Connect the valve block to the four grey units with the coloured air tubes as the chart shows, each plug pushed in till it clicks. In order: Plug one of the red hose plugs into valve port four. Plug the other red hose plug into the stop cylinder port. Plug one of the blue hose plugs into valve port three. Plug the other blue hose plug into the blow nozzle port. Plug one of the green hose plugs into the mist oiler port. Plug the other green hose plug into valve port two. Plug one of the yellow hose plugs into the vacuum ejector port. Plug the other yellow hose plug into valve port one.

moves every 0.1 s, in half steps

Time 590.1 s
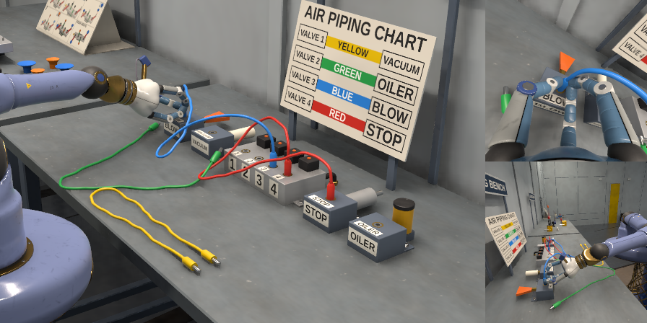C523 R461658702574541553557503418008t500486646i511506644m502509642e366622604

R498498499
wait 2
R498500499m523478472
Rt500527483i471484477m519481479
Rt500511493i487493492m503491494
R496500498t500496500i504502501m486501504
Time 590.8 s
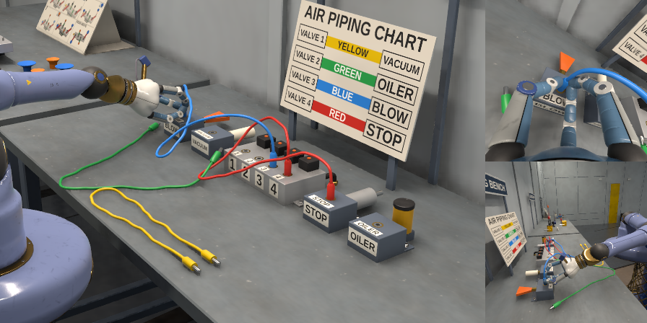C523 R461658702574541553557503418008t500486646i511506644m501509642e367621604

R492498494t500493501i507504502m482503505
R485496489t500493501i508504502m484503505
R473486482t500496501i506503502m487503504
R465478474496498500500t500499500i502501501m488502503
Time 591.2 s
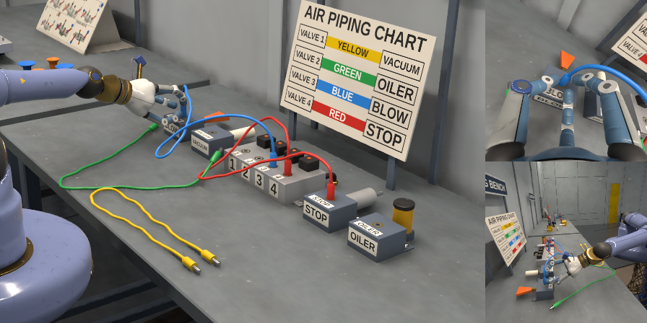C523 R458657700574541553557503418024t500479647i518511646m486511646e363619603

R464466471486490498500t500501500m494499501e495356482
R470460474476480496500m499499500e517332481
R503504499500500500500m502499499
R501498498500500500500m502499499
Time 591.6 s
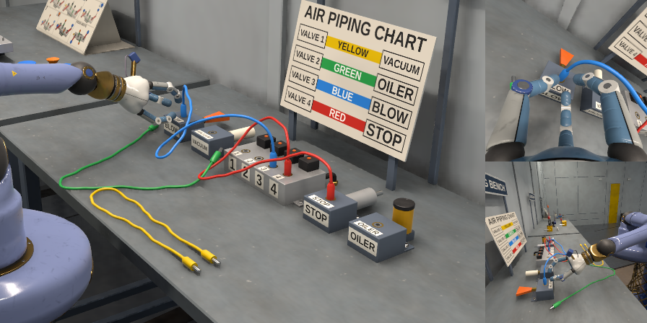C523 R456655697574542553558501418027t500479647i518511647m481511647e360614601

hold
R500500500
hold
R501496498498498499500
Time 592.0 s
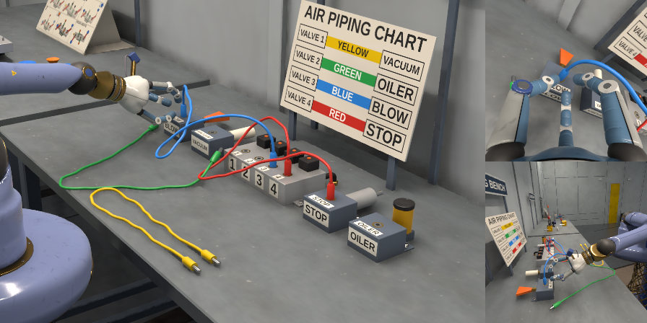C523 R456655697574542553557501418026t500480647i518511647m482510646e360614601

R500482496489488500500
R498466490481476498500
R495454487478470499500
R492452488477468499500
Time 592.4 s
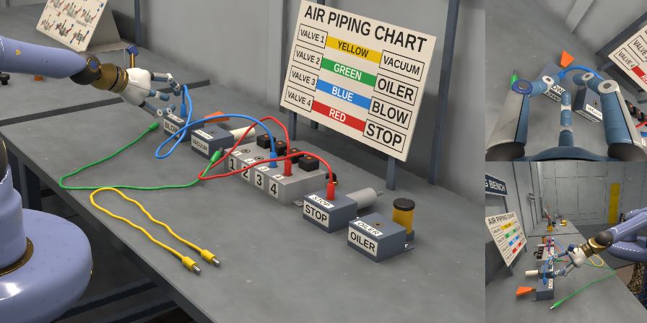C523 R455649695567547558568492428026t500480647i518511647m482510646e364595600

R494452489477468497500
R494450489477468497500
R496450485477468497500
R498452480480468496500
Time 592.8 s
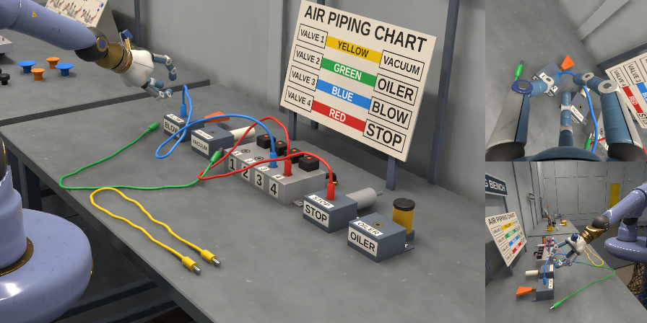C523 R454639693555555563582479447026t500480647i518511647m482510646e377571593

R499454471480466496500
R500460465480466496500
R501466457480466496500
R504472451481468494500
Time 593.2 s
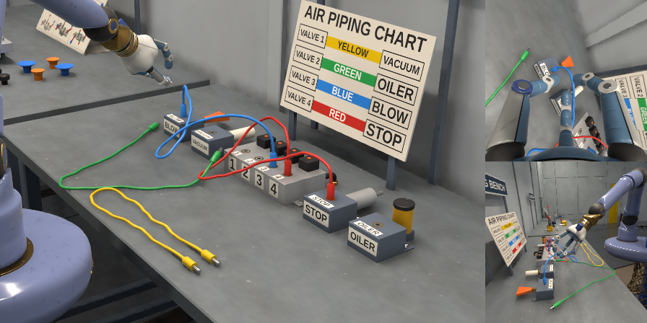C523 R453631686542562567591469472026t500480647i518511647m482510646e392555581

R506480446482468492500
R507488444480466491500
R509494443479466493500
R510496441481466494500
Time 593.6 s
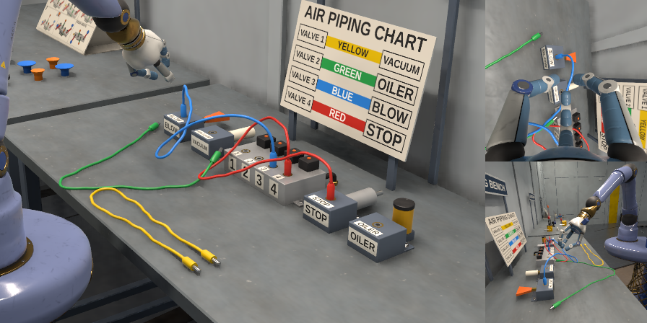C523 R454628675530568567592460499026t500480647i518511647m482510646e405546568

R508498440482466492500
R509498439482468490500
R509500439482468490500
R511502439482468492500
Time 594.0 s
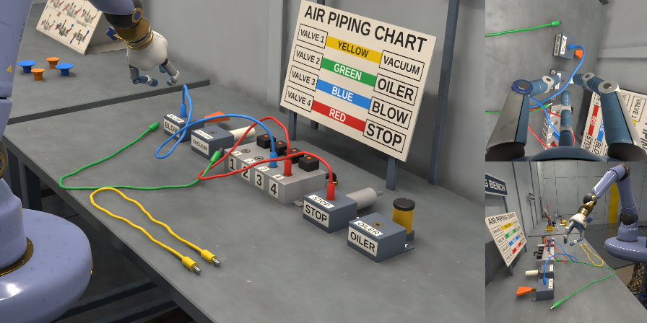C523 R455627662521574564585454526026t500480647i518511647m482510646e414542556

R511502439480468491500
R509504439480468491500
R508506440480468491500
R510510441482468492500
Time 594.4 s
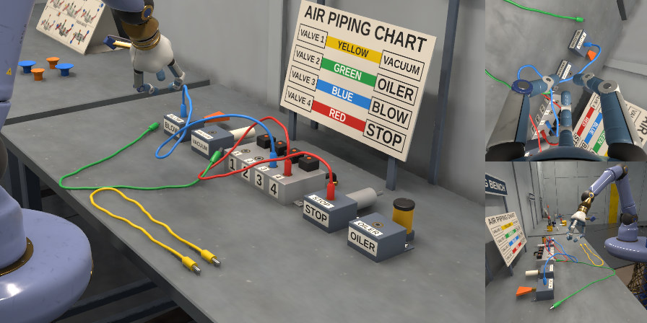C523 R457627649513581558571452551026t500480647i518511647m482510646e417540548

R509518443480468491500
R508524447480468491500
R507532453480468491500
R507540459480468491500
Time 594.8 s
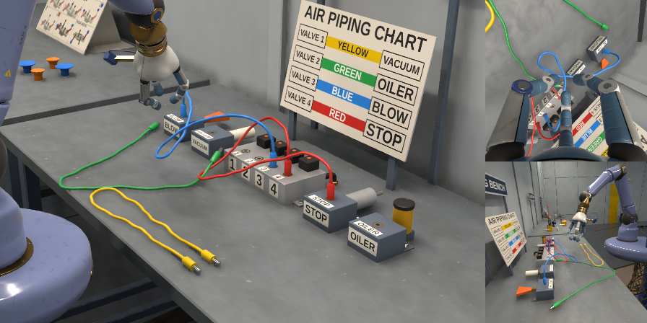C523 R458632638506587549553456572026t500480647i518511647m482510646e419539545

R506544466480470491500
R504548471480470491500
R503548477480468491500
R503550484480468491500
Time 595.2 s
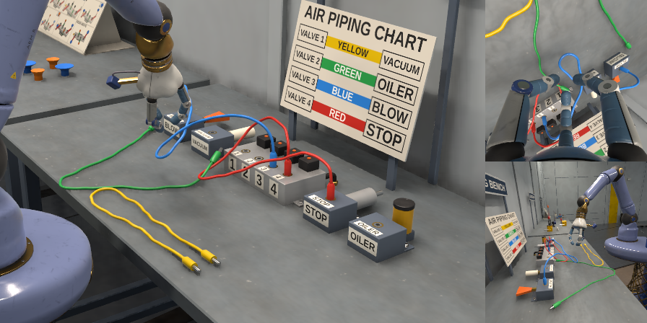C523 R459642632502593537531464588026t500480647i518511647m482510646e424542548

R503550488479468493500
R500548489479468493500
R500546489477468492500
R500546489478470495500
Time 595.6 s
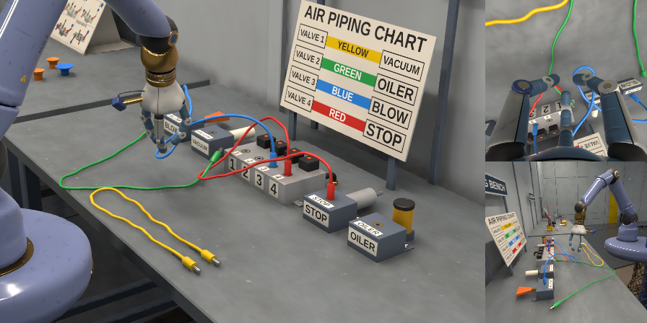C523 R459652629500597522507478597026t500480647i518511647m482510646e429546554

R502546490477470497500
R502546490477468497500
R500544489477468497500
R500540489479472498500
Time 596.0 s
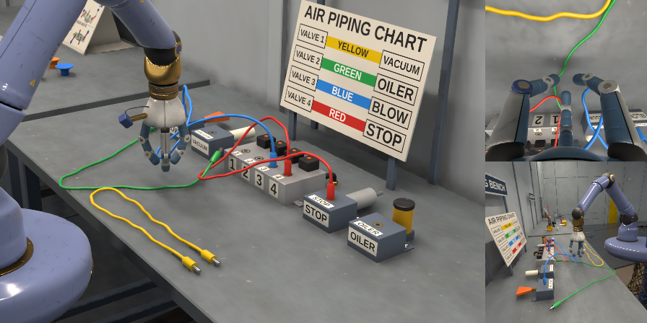C523 R459662626499600506484494599026t500480647i518511647m482510646e434552562

R501526494487482499500
hold
hold
hold
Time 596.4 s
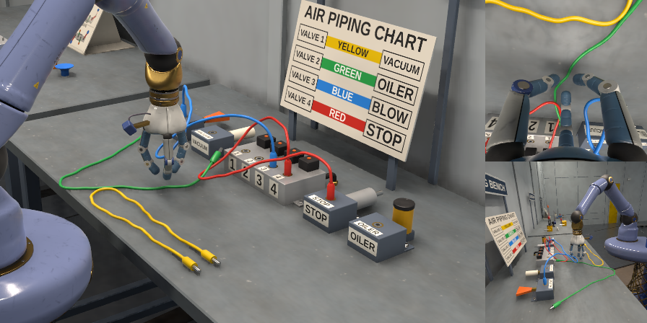C523 R460666625499600500476500597026t500480647i518511647m482510646e435555564

R495520507500498500500
R492540514500494500500
R493544512
R496534505
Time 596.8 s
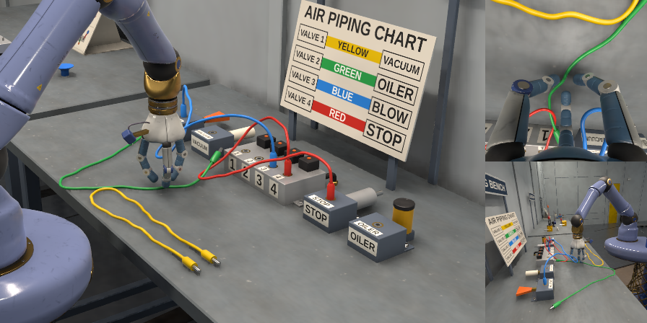C523 R458672627499600500474500597026t500480647i518511647m482510646e436558568

R498518499
hold
hold
R500502500t500505500i496497500m504498500
R500500500500500500500
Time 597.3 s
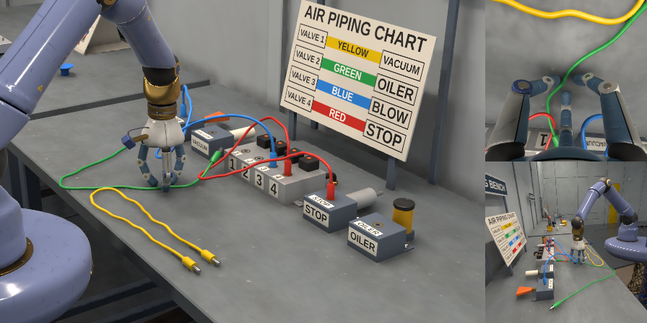C523 R458674627500600500474500596024t500481647i517510647m482510646e437559569

Rt500505500i496497500m504498500
Rt500505500i495497500m504498500
R501502498t500505500m504498500
Rt500505500i495497500m504498500
